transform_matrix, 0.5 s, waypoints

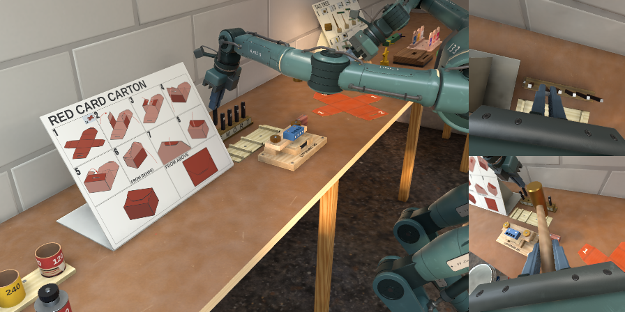R 433 -32 199, 66 34 -67, 46 -89 1, 23. L 716 208 126, 37 -5 -93, -12 -99 1, 8. Base. Camera 38 1268 613, 45 -76 -47, -87 -49 -4
right matrix: 0.594 0.462 0.658 0.433 0.317 -0.887 0.336 -0.032 0.739 0.009 -0.673 0.199; gripper: 0.023
left matrix: 0.923 -0.115 0.366 0.716 -0.105 -0.993 -0.048 0.208 0.369 0.006 -0.929 0.126; gripper: 0.008
base: 0.000 0.000 0.000

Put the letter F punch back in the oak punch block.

right matrix: 0.578 0.462 0.672 0.433 0.310 -0.887 0.343 -0.031 0.755 0.010 -0.656 0.202; gripper: 0.000
left matrix: 0.923 -0.115 0.368 0.714 -0.105 -0.993 -0.048 0.209 0.371 0.005 -0.929 0.096; gripper: 0.006
